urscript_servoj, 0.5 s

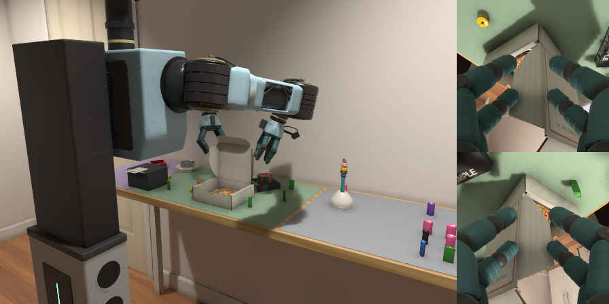R joints 79 24 -82 60 -78 91 -1, 543 -110 956, -25 29 -92, -81 -59 3, 28, tips 19 -22 131, 19 22 131, -19 22 131, -19 -23 131. L joints 79 23 -80 58 -80 92 -2, 547 111 956, -25 -29 -93, 80 -59 -3, 28, tips 19 22 131, 19 -22 131, -19 -22 131, -19 22 131. Torso joints 731. Base. Camera -497 -673 1245, 81 55 -22, 56 -83 -1
servoj([1.3866, 0.4266, -1.4276, 1.0406, -1.3601, 1.5805, -0.0218]) # right
rq_move(192) # right
set_thumb([0.019, -0.022, 0.131]) # right
set_index([0.019, 0.022, 0.131]) # right
set_middle([-0.019, 0.022, 0.131]) # right
set_ring([-0.019, -0.023, 0.131]) # right
servoj([1.3704, 0.4059, -1.3885, 1.0074, -1.3988, 1.6038, -0.0405]) # left
rq_move(191) # left
set_thumb([0.019, 0.022, 0.131]) # left
set_index([0.019, -0.022, 0.131]) # left
set_middle([-0.019, -0.022, 0.131]) # left
set_ring([-0.019, 0.022, 0.131]) # left
set_torso([0.731])
set_base([0.000, 0.000, 0.0000])

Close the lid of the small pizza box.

servoj([1.3534, 0.5544, -1.4211, 1.3411, -1.4033, 1.3990, 0.4141]) # right
rq_move(191) # right
set_middle([-0.019, 0.023, 0.131]) # right
servoj([1.3300, 0.5357, -1.3787, 1.3160, -1.4376, 1.4315, 0.4020]) # left
set_ring([-0.019, 0.023, 0.131]) # left
set_base([0.000, 0.000, 0.0002])
